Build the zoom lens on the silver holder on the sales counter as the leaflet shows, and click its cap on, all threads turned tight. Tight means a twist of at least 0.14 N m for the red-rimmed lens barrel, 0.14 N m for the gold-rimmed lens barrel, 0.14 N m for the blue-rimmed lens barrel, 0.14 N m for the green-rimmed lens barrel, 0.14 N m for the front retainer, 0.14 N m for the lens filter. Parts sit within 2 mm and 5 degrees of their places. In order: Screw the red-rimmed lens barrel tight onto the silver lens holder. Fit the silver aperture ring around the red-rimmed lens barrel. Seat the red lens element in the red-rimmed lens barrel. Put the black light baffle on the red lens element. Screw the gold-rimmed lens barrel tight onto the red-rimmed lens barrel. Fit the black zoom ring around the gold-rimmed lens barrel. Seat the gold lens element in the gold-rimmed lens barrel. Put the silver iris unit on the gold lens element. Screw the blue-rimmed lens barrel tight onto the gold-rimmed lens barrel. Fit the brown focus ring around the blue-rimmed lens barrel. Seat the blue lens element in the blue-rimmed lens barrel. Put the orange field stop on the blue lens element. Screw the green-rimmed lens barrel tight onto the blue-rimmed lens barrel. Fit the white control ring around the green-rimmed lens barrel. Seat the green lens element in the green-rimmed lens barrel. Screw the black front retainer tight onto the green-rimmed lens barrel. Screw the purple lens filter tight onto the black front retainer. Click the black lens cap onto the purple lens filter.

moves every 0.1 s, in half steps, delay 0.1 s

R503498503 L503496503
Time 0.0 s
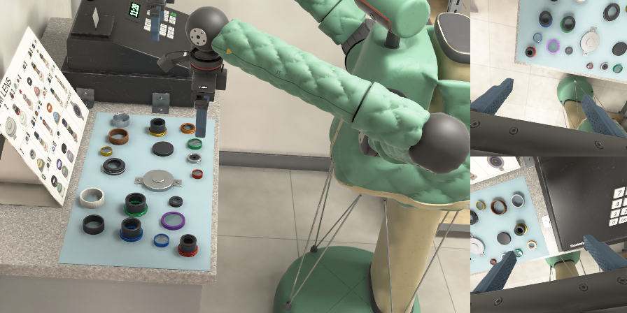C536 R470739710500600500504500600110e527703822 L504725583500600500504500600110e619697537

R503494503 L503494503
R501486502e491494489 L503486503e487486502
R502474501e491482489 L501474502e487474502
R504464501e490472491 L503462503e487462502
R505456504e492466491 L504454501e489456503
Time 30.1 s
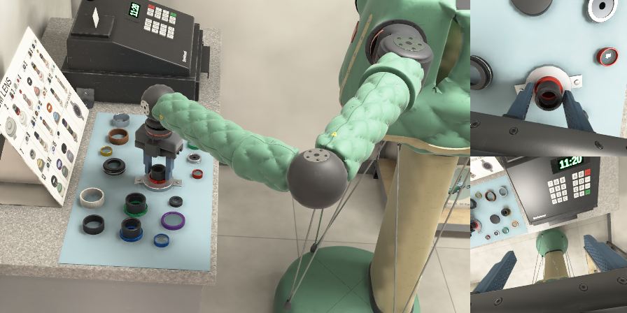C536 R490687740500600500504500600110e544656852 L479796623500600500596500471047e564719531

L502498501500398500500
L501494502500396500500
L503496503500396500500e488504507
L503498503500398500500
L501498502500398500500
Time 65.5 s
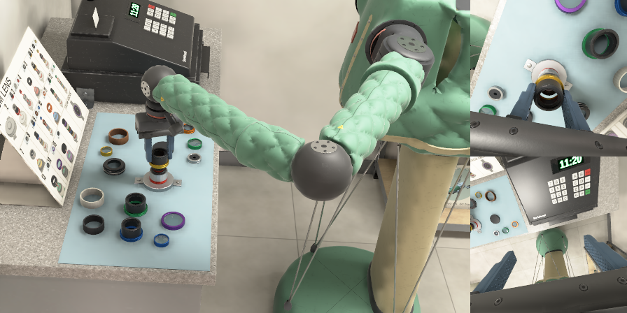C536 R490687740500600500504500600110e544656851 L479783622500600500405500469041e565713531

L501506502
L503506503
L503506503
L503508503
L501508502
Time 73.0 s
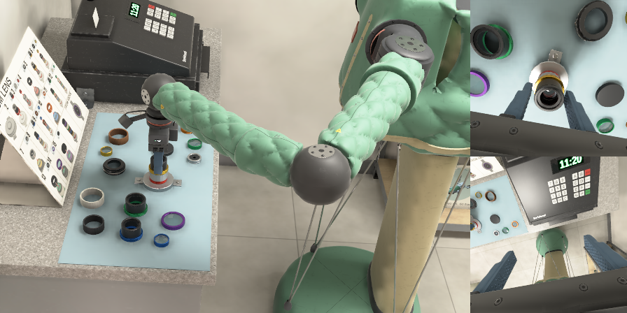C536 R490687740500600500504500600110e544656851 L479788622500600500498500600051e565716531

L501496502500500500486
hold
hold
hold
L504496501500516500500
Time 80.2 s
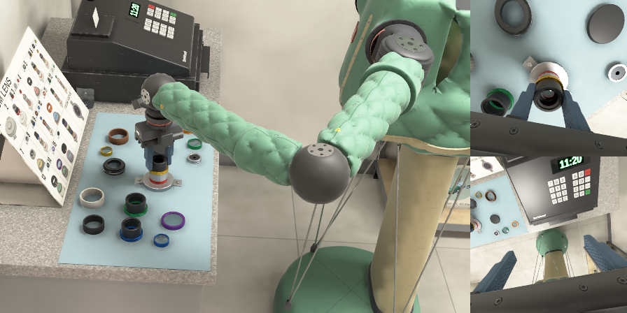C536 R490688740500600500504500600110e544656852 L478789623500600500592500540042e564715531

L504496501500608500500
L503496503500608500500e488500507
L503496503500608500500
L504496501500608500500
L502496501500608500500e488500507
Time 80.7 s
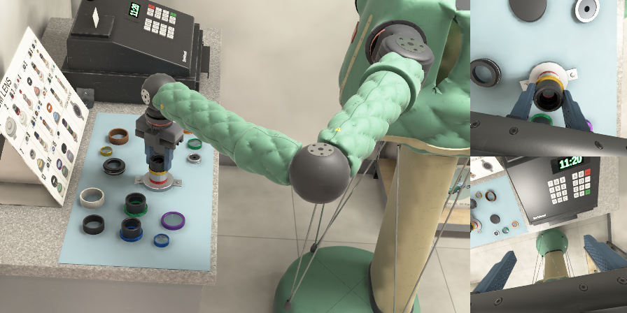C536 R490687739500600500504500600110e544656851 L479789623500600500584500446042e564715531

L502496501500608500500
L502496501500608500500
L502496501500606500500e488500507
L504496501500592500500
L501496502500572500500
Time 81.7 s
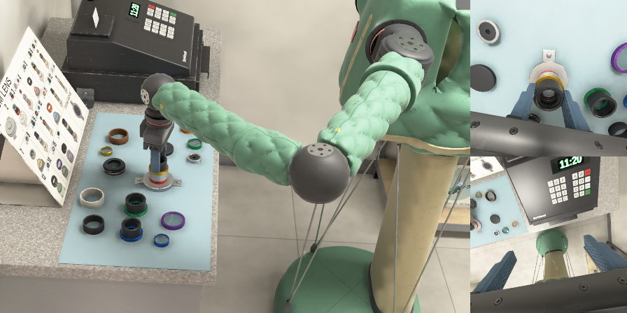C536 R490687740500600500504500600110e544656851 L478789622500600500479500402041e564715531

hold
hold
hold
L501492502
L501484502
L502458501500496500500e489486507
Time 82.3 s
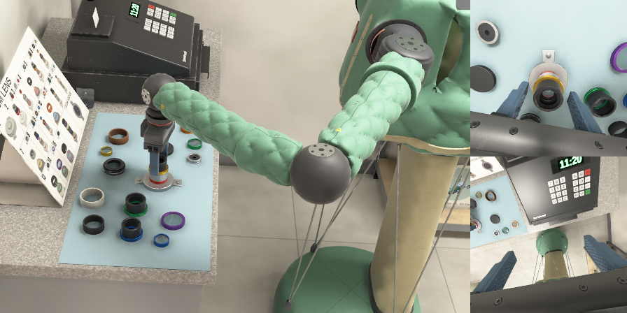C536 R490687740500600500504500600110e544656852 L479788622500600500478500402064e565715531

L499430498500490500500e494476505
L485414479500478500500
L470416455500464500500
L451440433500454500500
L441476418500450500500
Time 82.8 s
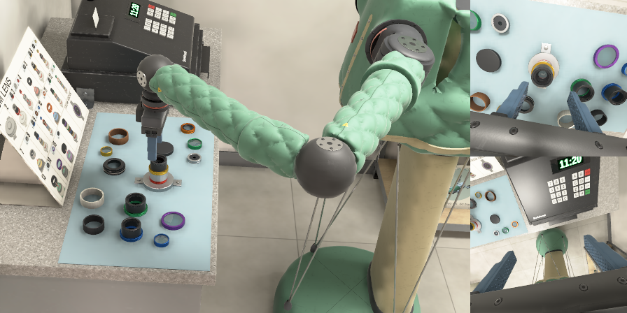C536 R490687740500600500504500600110e544656852 L475772618500600500493500400064e567710530

L437510412500448500500e488500507
L435528411500450500500
L438540414498452499500
L443550418498454501500
L446558423498454501500
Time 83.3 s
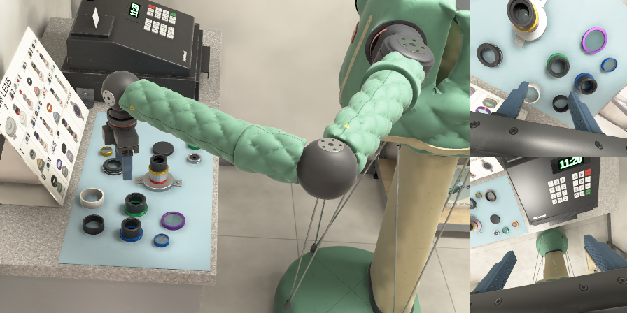C536 R489688739500600500504500600110e544656851 L458775595501600501538500407064e567711530

L449564428499456502500e468516515
L456566439499458502500
L468562455498464501500
L484542476498476501500
L496520493499488502500
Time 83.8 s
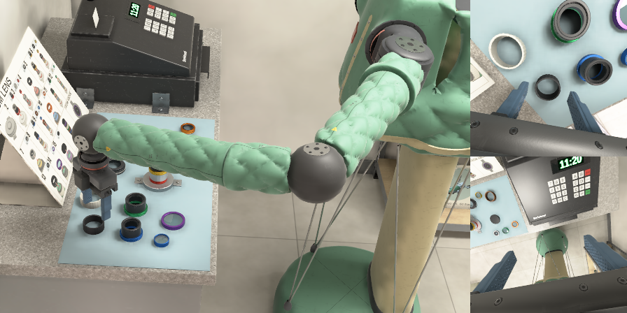C536 R490687739500600500504500600110e544656852 L445792578501600500570500428064e562716532

L502504501
hold
hold
hold
hold
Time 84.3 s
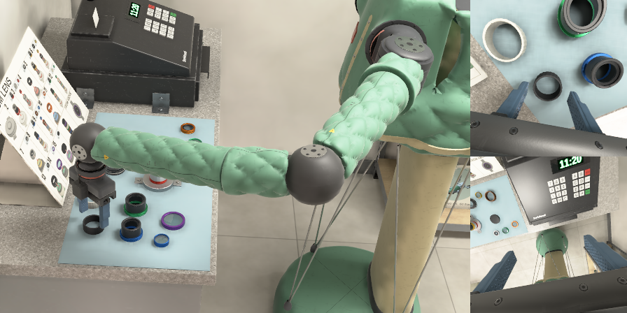C536 R490687740500600500504500600110e545656852 L444795576500600500574500432064e562717532

hold
L501512502
L499526504
L499528504
L501520502
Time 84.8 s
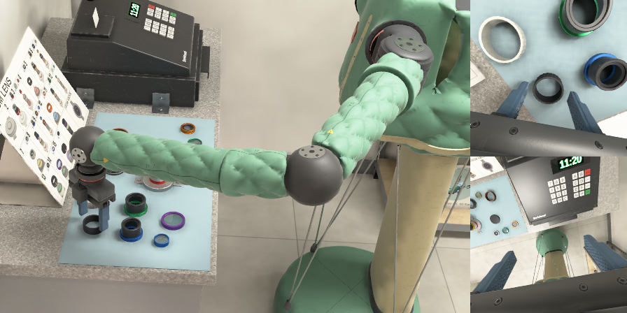C536 R490687740500600500504500600110e544656852 L444798577500600500574500432064e561718533

L504510501
hold
hold
hold
L501496502500500500482
hold
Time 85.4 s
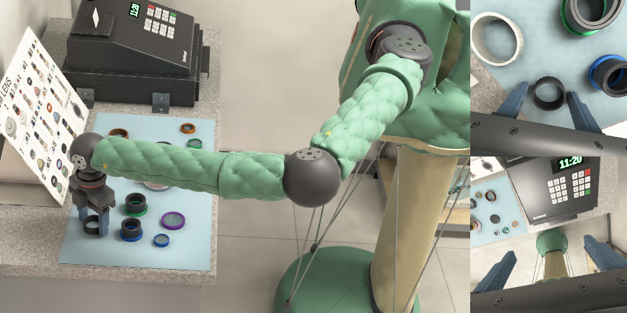C536 R490687740500600500504500600110e545656852 L444801577500600500574500432064e561719533

hold
hold
L504494501
L504488501
L505480506500498500496e483492509
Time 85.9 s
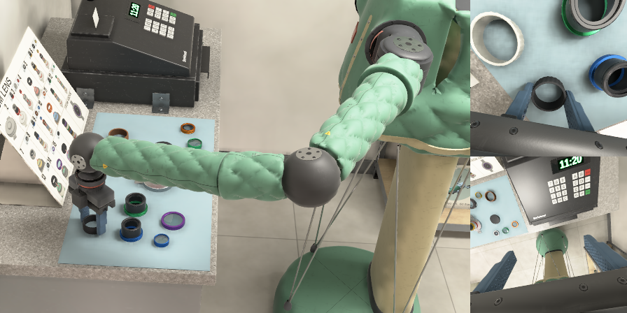C536 R490688740500600500504500600110e544656852 L444801577500600500574500432049e561719533

L515462521500492500500
L528448540500488500500
L545442559498484499500
L555440573500482500500
L563448582500482500500
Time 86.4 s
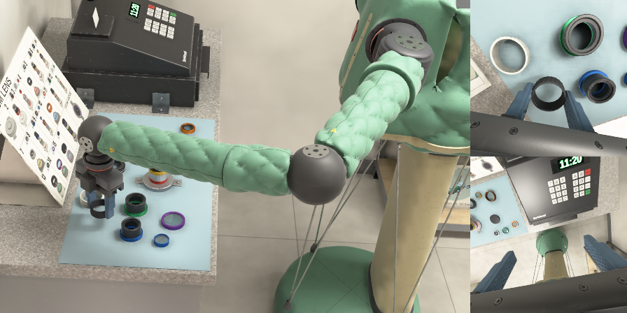C536 R490688740500600500504500600110e544656852 L449792584500600500579500438049e564716532

L566452587500482500500e497486503
L565458589501482498500e492484506
L567462589501482498500e493488504
L567468589501482498500e485492508
L565476589501482498500e483494507
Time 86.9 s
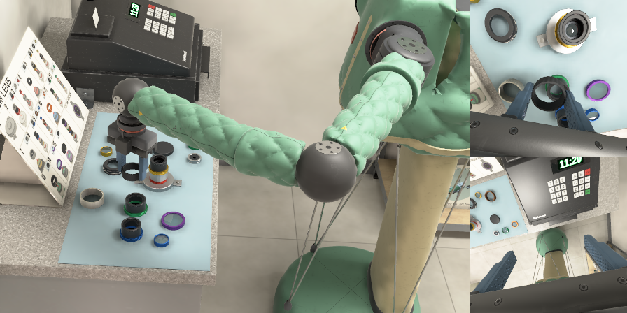C536 R490687740500600500504500600110e544656852 L466780606499600499588500452049e567712530

L557494576501482498500e481496509
L543504557502484501500
L527510535502488501500
L510508516
hold
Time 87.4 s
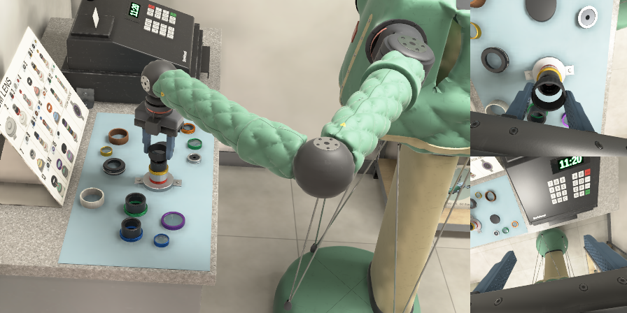C536 R490688740500600500504500600110e544656851 L478779622499600500594501466049e566711531

hold
hold
L504496501
L504500501
L504504501
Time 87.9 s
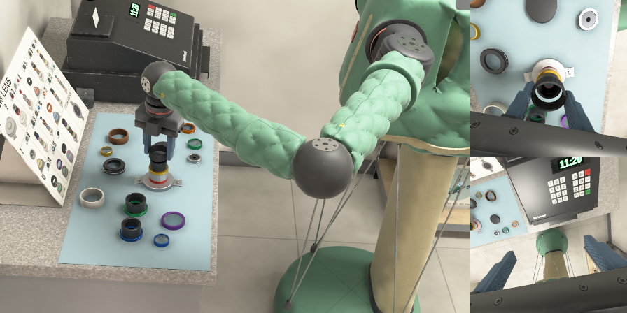C536 R490687740500600500504500600110e544656852 L478780622500600500594501466049e565712531

L502508501
L502508501
L501508502
L503508503
L503508503
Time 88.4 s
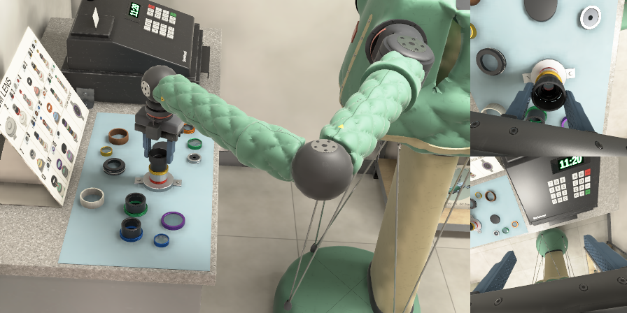C536 R490687740500600500504500600110e544656852 L478783622500600500594500466049e565712531

L503508503
L501508502
L501508502
L502508501
L502508501
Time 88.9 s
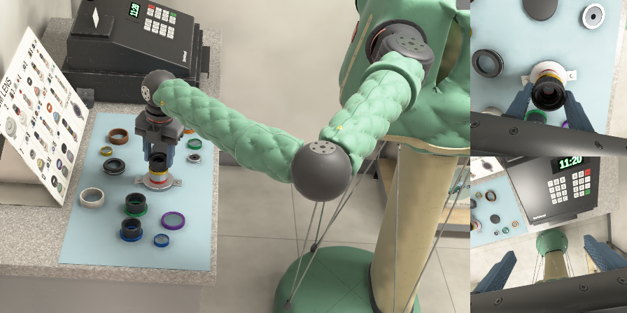C536 R490687740500600500504500600110e544656852 L478786622500600500594500466049e565713531

L504508501
L503508503
hold
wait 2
L502498501498500499510
hold
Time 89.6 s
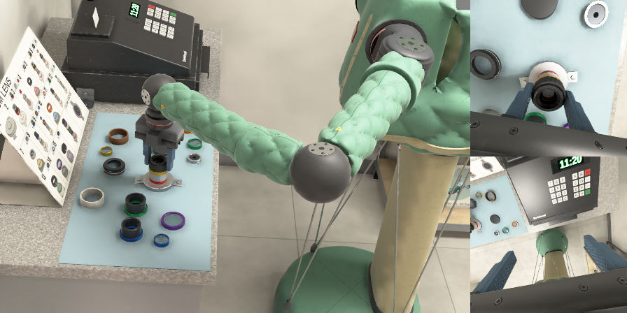C536 R490687740500600500504500600110e544656852 L479789622500600500594500466049e565714531

hold
hold
L501492502
L503484503
L501464504500498500500
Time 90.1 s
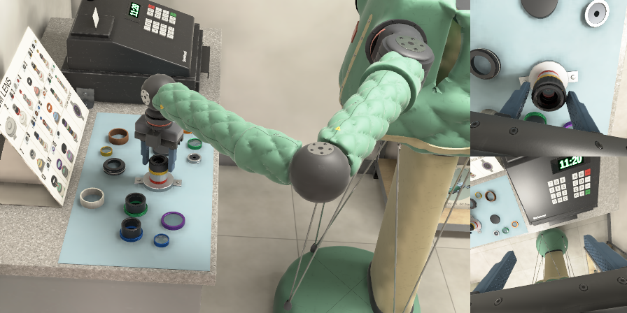C536 R490688740500600500504500600110e544656851 L478789622500600500594500466059e564714531

L498434506500496500500
L482420518500492500500e472472517
L458422535500484500500e444468533
L434450553500478500500e418474550
L421492562500478500500e404486563
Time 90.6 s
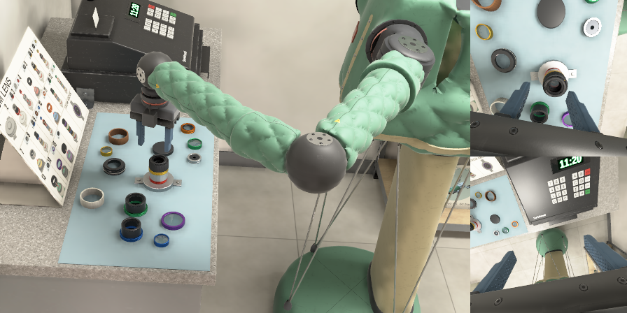C536 R490687740500600500504500600110e544656852 L474774626500600500596500473059e560709534

L415526566500478500500e400502568
L418546563500478500500e403512571
L426558557499478502500e412520570
L432568553499480502500e418526569
L442570547499482502500e428534564
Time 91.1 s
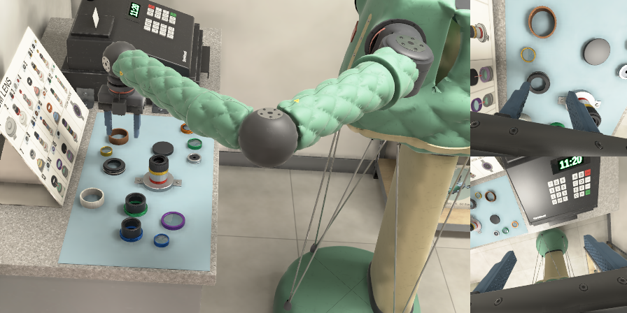C536 R489688740500600500504500600110e544656851 L452781642501600500600499493059e538708550

L455572539499484502500e438534559
L471558527501488502500
L486534511501492502500
L497510503
hold
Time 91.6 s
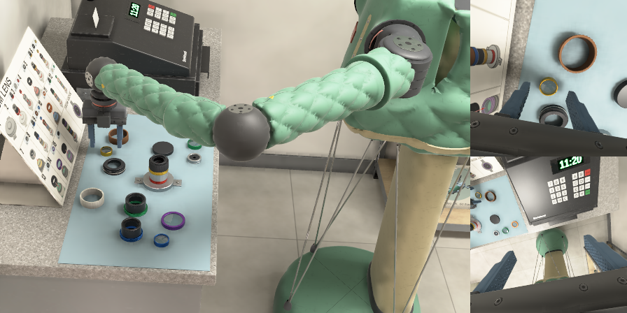C536 R489688740500600500504500600110e544656851 L441797650500600500600500505059e527714560

hold
hold
hold
hold
L503506503
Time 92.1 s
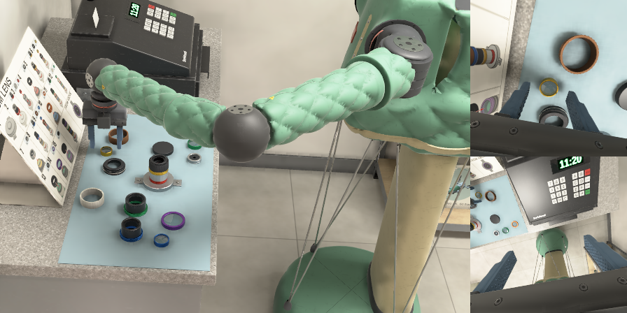C536 R490687740500600500504500600110e544656851 L441797650500600500600500506059e527715560

L503514503
L504516501
L502512501
hold
L503500503
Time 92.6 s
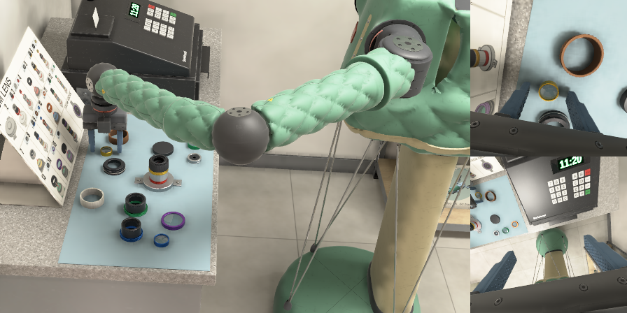C536 R490687740500600500504500600110e544656851 L442801650500600500600500506059e527716560

hold
hold
L502496501500500500469
hold
hold
hold
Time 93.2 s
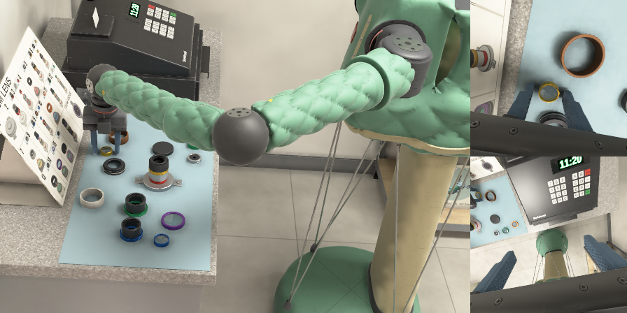C536 R490687740500600500504500600110e544656851 L442801650500600500600500506036e527717560

hold
L503490503
L506480500498498499500
L520460489498492499500
L537442476500486500500e521480479
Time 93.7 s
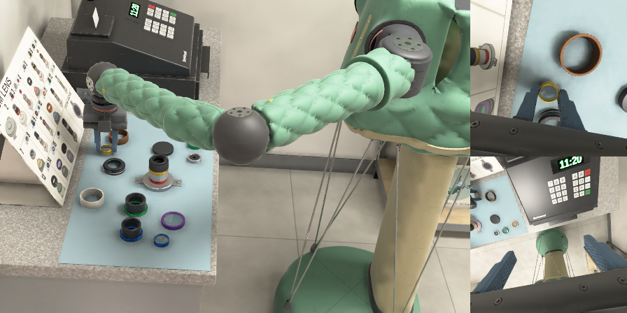C536 R490688740500600500504500600110e544656851 L442799650500600500600500507031e527716560

L558432461500482500500e541476460
L574434449500480500500e557478448
L582442441500478500500e567486443
L587448439500476500500e574490443
L587456439501476498500
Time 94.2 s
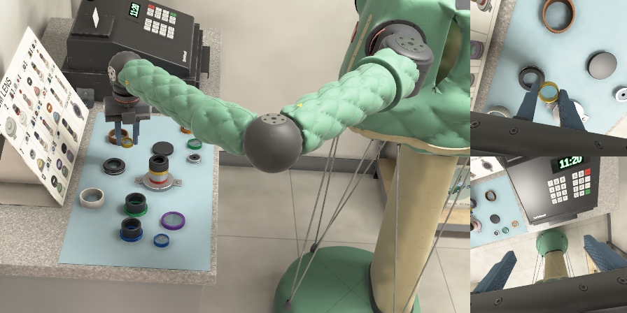C536 R490687739500600500504500600110e544656851 L459783637499600500597501524031e542710546

L590464437501476498500
L576482448499478498500
L563498458498480499500
L536508477500488500500
L515510492501494498500
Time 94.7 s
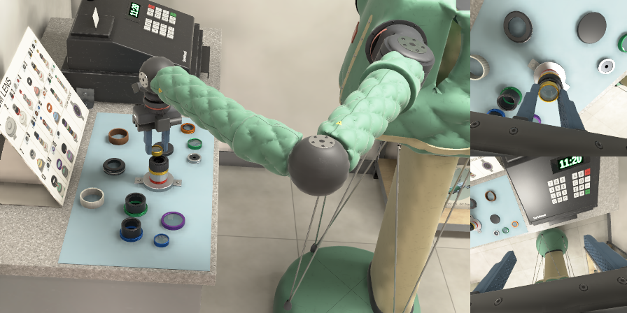C536 R490687740500600500504500600110e544656852 L478778623499600500590501543031e563711532

hold
hold
hold
hold
hold
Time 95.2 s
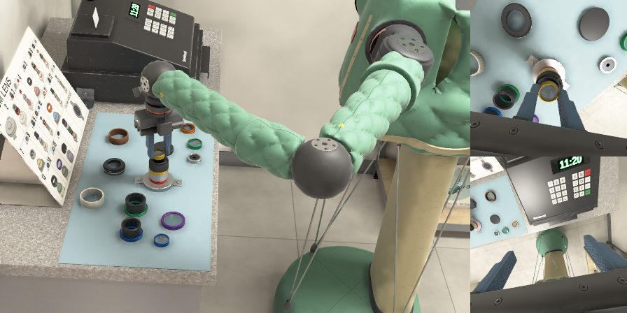C536 R489688740500600500504500600110e544656851 L478780622500600500590500544031e565712531

L503500503
L503504503
L503508503
L502508501
L502508501
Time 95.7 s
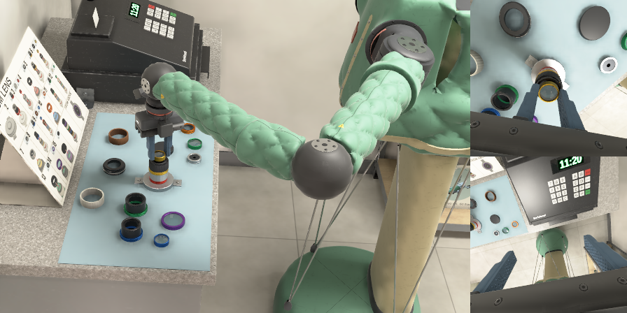C536 R490687740500600500504500600110e544656851 L479782623500600500590500544031e565712531

L504506501
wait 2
L501498502
hold
L501498502500500500521
hold
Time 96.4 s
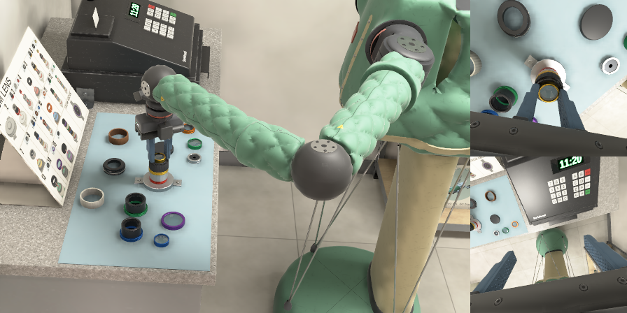C536 R490687740500600500504500600110e544656851 L479783622500600500590500544031e565713531

hold
hold
L504494501
L504488501e490492505
L503480503
